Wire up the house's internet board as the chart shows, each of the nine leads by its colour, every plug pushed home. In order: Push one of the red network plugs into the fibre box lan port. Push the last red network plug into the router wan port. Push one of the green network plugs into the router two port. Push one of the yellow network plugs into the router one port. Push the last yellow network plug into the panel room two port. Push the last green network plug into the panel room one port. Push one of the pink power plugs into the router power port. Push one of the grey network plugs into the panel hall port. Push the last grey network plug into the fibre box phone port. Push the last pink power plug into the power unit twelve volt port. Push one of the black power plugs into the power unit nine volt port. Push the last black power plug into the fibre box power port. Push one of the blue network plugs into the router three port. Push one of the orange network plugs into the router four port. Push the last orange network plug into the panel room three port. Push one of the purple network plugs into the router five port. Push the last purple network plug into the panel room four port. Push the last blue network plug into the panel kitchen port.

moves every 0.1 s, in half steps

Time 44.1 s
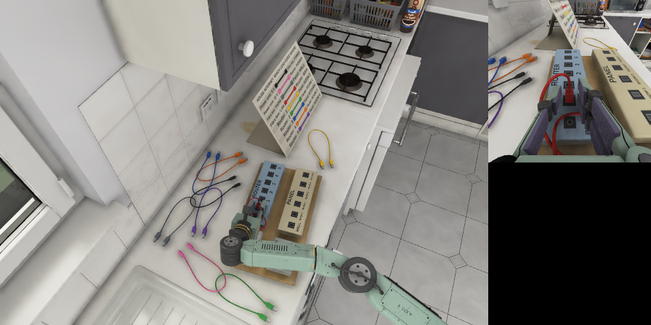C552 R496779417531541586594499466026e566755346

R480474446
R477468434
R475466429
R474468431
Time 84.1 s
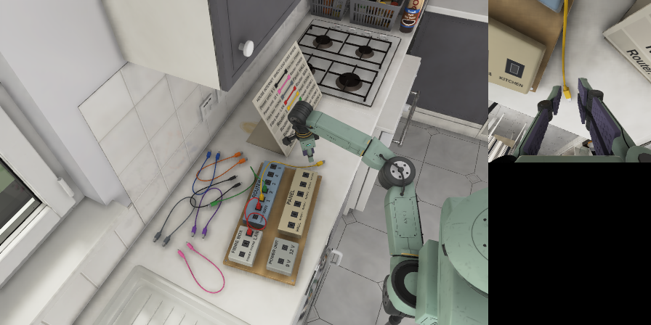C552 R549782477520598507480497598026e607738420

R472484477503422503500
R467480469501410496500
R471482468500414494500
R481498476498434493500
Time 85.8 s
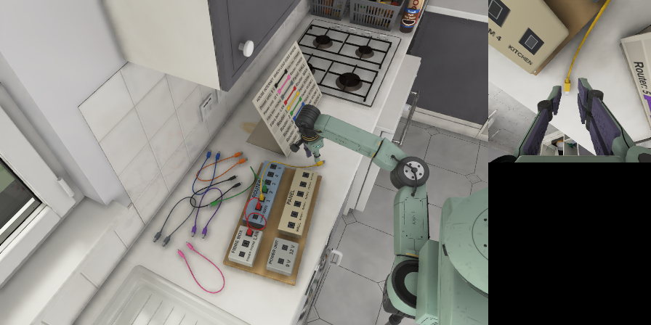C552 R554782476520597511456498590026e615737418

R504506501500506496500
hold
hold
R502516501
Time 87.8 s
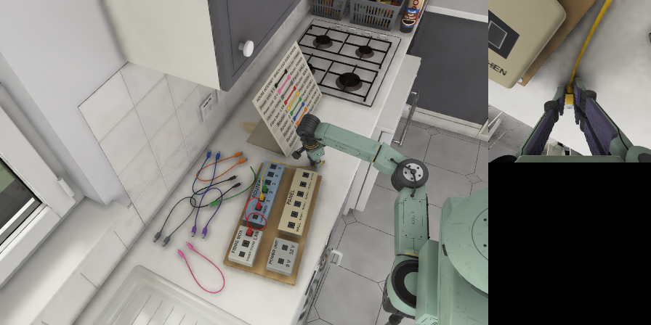C552 R557795477522597510459500591012e618743420

hold
hold
R489474500499504508500
R475448497499508519500
R446430484499516538500
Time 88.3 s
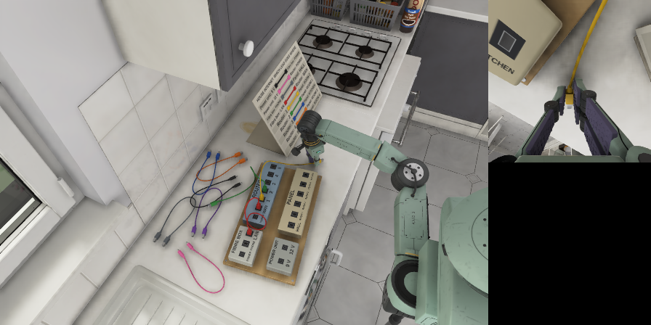C552 R554789477516598509461498592012e618741420

R420428468500524558500
R417432454499528572500
R432436447500528577500
R456452452500522564500
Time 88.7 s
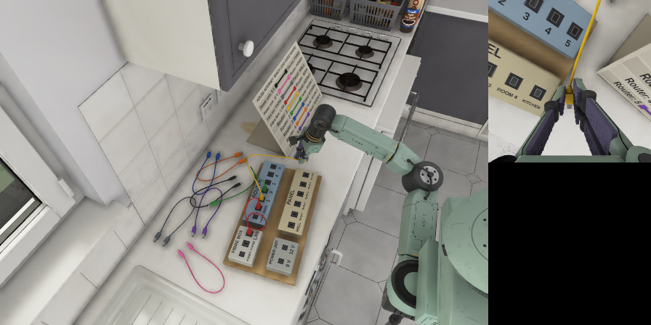C552 R538775468471595511484484597012e630744417

R470470461501516545500
R482486479499508525500
hold
hold
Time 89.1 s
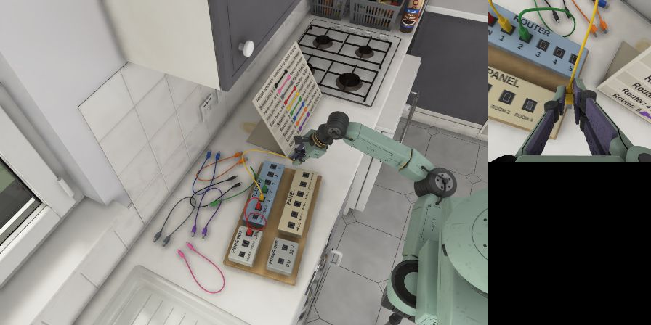C552 R534770463453587514495481598012e638748415

hold
hold
hold
B496502500
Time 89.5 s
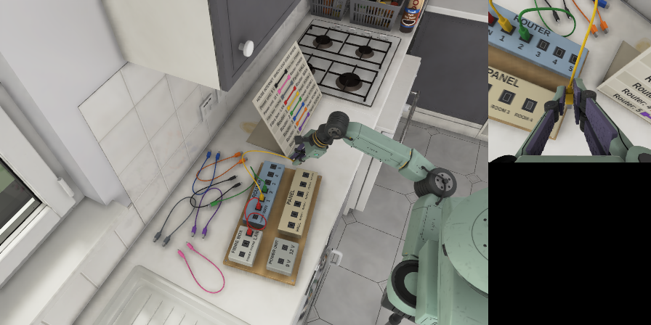C552 R534771463453587514495481598012e638748415

R501500498 B485508500
B471516500
B461521500
B457523499
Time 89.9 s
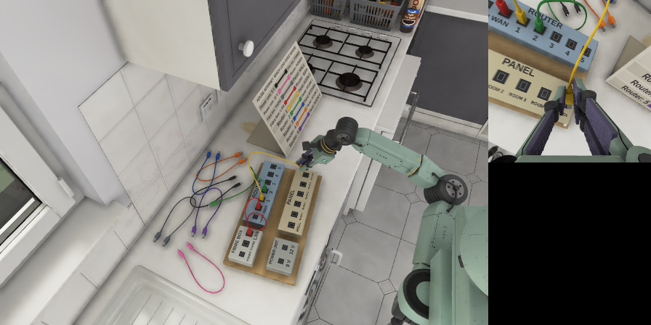C552 R542770455453587514495481598012e646748407

B461521499
B472515500
B488507500
hold
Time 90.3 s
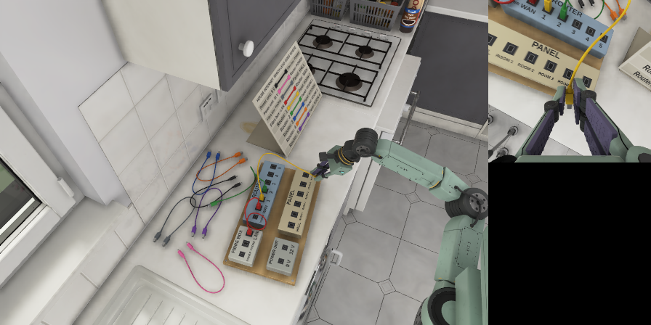C552 R552770444453587515495481598012e656748396

hold
hold
hold
hold
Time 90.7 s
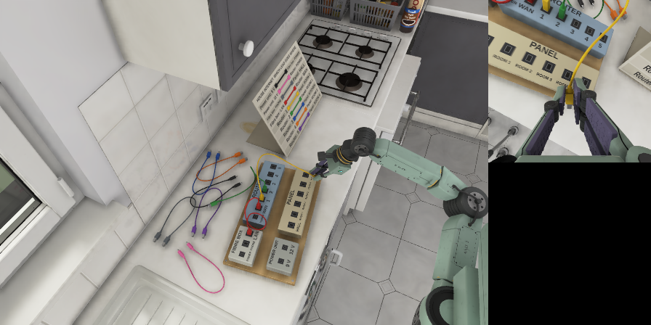C552 R552770445453587514495481598012e655748397

hold
hold
R491496488500504513500
R481494476501510526500
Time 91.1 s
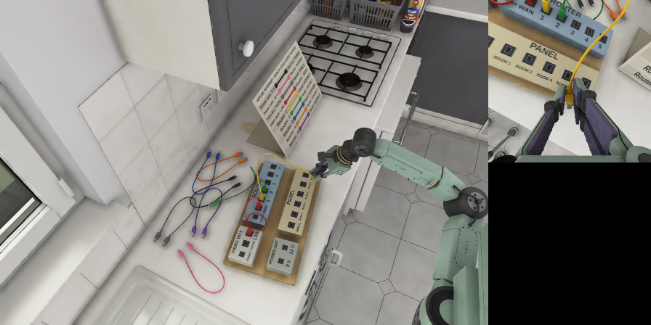C552 R551770444450586515497481598012e656749396

R471496462499516542500
R463498450498518557500
R457502442497520567500
R458508440496520569500
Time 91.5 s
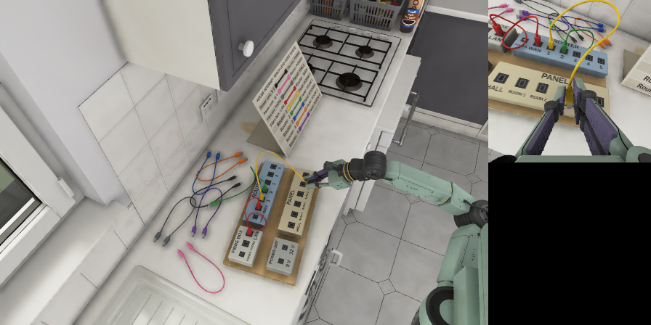C552 R543770434425562523517484597012e669764392

R463516444495516566500
R469522452495512560500
R481524470496508541500
R491520484498504523500
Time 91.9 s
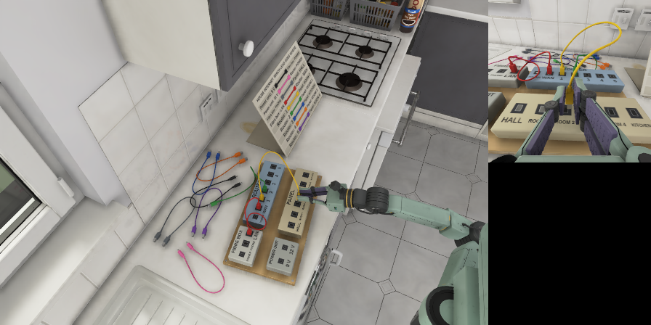C552 R537774425409528530531497595012e675788386

R498512495498502510500
hold
hold
hold
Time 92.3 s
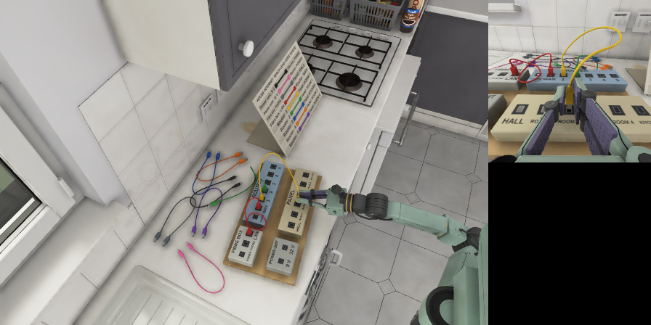C552 R537775424408524531532499595012e675793384

hold
hold
R499500502
hold
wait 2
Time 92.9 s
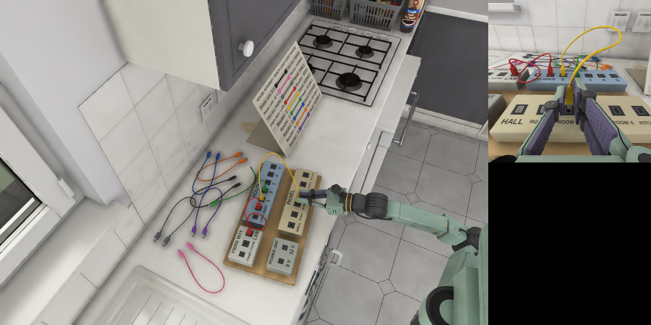C552 R537775424408524531532499595012e675793384

R501504498502500501500
R500506496
R499510497
R500514500
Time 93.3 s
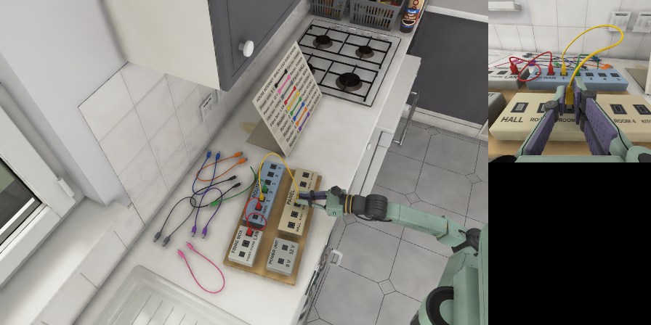C552 R537777424408524531532498595012e675794384

R500518500501500498500
R500520500500500496500
R497526501498500495500
R497528501496500492500
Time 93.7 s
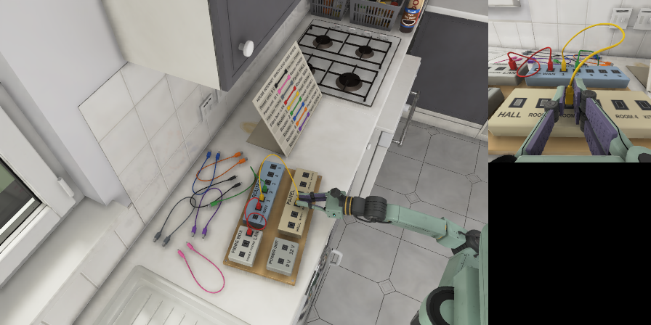C552 R537780424408524531532498595012e675796383

R497526501
hold
hold
hold
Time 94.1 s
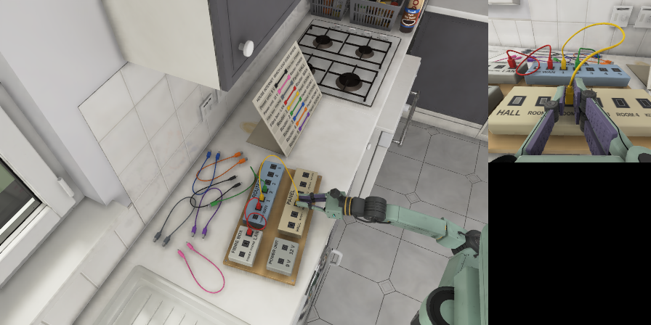C552 R537780424408525531532498595012e675796383

R497510501499500497500
R500504500500500500514
R500502500
hold
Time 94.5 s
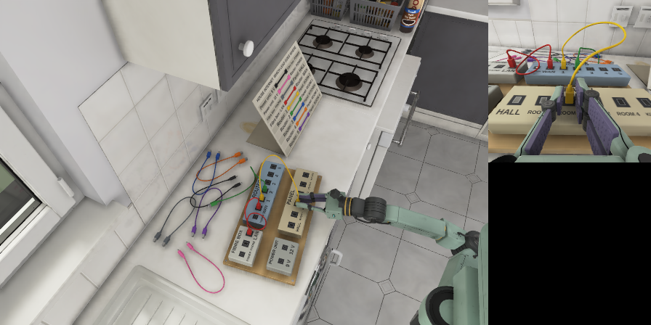C552 R537781424408525531532498595022e675797383

hold
hold
Re492518499
Re484534498
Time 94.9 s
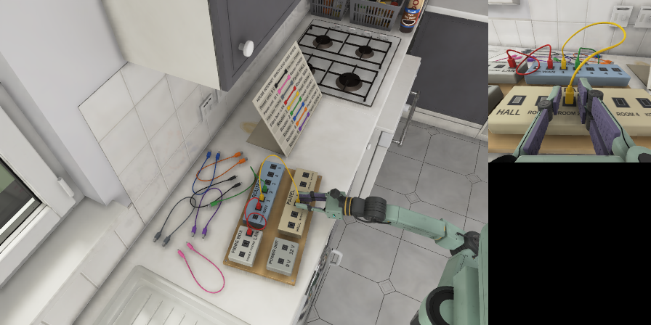C552 R537781424408525531532498595026e674798383

Re480542497
R508498496e488534493
R528490489494504498500e509510486
R539480480486510493500
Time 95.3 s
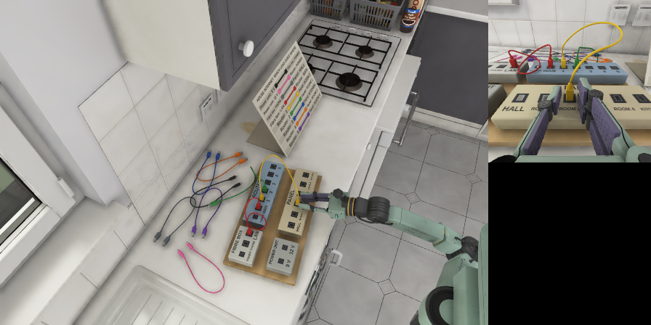C552 R540779422409527532534500594026e673804381

R529470472474514488500
R502468467460522487500
R464464459446532484500
R429462448437540485500e398368597
